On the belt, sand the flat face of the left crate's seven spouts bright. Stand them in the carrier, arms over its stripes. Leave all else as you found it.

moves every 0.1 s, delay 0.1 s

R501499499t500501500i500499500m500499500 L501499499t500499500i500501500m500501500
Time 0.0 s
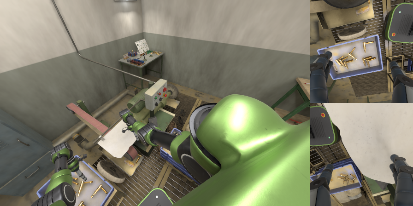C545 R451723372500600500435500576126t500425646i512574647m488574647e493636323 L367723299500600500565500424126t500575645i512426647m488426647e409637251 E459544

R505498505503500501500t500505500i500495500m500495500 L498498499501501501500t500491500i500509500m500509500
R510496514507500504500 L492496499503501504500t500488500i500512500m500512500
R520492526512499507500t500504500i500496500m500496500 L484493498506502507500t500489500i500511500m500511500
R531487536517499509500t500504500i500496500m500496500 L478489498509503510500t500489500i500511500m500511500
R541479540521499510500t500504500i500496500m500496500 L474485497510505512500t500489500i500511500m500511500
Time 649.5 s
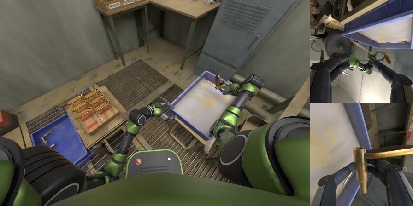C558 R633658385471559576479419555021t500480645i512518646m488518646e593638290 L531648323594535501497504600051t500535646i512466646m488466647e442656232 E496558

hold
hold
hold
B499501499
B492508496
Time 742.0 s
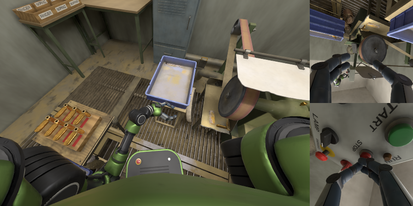C558 R766538276582500558459429558000t500494644i512501645m488504646e648582251 L531649322594535501498504600051t500535645i512466647m488467646e442658232 E496558

R495500488t500488501i500515502m500512501
R490500475t500478501i500525502m500520501
R485499463500500500500t500478501i500526503m500521501
R481498452t500486500i500518501m500514500
R479498446i500508500
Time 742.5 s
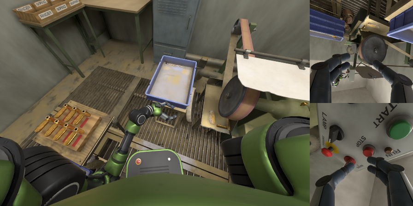C558 R763538268582500557459429558034t500473645i512524647m488524647e648584247 L530649322594535501498504600051t500535645i512466647m488467646e442658231 E496558

R479499446t500499500
R481499449i500500499
R484499458i500499500
R487499468t500501500i500499500
R491499479
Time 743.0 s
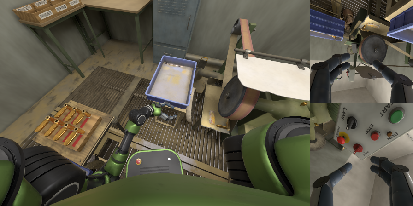C558 R757538249582500557459429558041t500470645i512529647m488528647e646589236 L530649322594535501498504600051t500535645i512466647m488467646e442658231 E496558

hold
hold
hold
hold
hold
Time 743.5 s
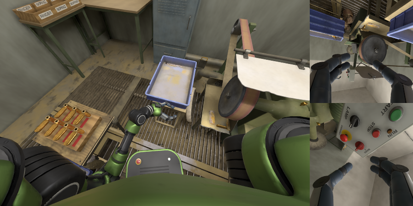C558 R755538246582500558459429558040t500471645i512528647m488528647e645590232 L530649322594535501498504600051t500535645i512466647m488467646e442658231 E496558

hold
hold
hold
hold
hold
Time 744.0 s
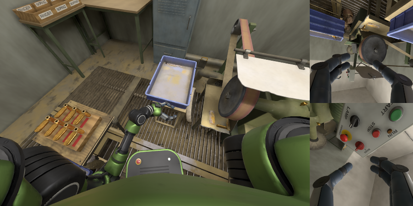C558 R755538246582500558459429558040t500471645i512528647m488528647e645590232 L530649322594535501498504600051t500535645i512466647m488467646e442658231 E496558

hold
hold
hold
hold
hold
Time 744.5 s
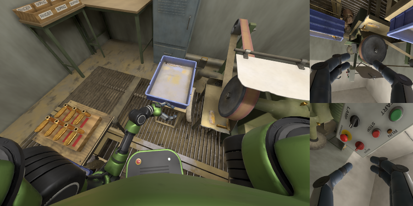C558 R755538246582500558459429558040t500471645i512528647m488528647e645590232 L530649322594535501498504600051t500535645i512466647m488467646e442658231 E496558

hold
hold
hold
hold
hold
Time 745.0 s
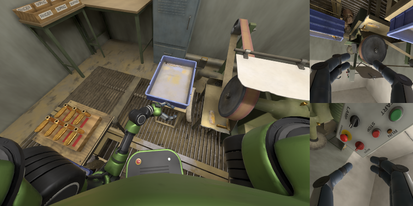C558 R755538246582500558459429558040t500471645i512528647m488528647e645590232 L530649322594535501498504600051t500535645i512466647m488467646e442658231 E496558

done
